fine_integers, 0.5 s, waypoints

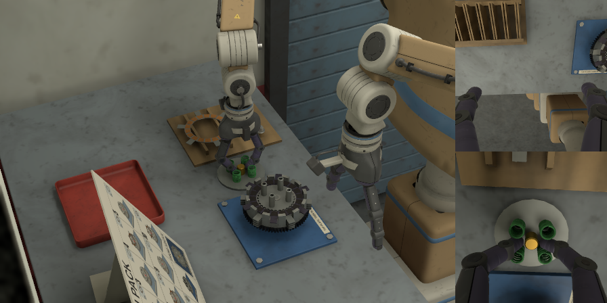R 370 -247 26, 0 0 -100, -100 0 0, 20, tips 0 -18 146, 0 19 146. L 347 170 249, 0 0 -100, 0 -100 0, 126, tips 0 75 146, 0 -74 147. Base. Camera 862 920 1128, -28 -71 -64, -92 39 -3
36995,-24651,2619,22249,-22172,-54,1993,0,-1785,14571,0,1867,14632,34662,17042,24913,-31402,2,34,12610,0,7456,14601,0,-7406,14654,0,0,0

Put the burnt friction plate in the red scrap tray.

36995,-24082,10523,21788,-22675,-42,9261,0,-6019,14591,0,6031,14646,34643,17049,24929,-31396,2,26,12610,0,7457,14601,0,-7407,14654,-1,-2,-3
